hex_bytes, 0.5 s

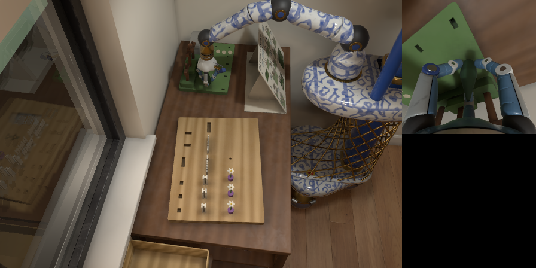R -13 1242 1271, 0 100 0, -93 0 -36, 27, tips 0 -22 146, 18 10 146, -19 10 146. Base. Camera 1299, -3 79 61, 100 4 0

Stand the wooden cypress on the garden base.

8047FF872800800800EAE8008008008008008008127F87F5800800800
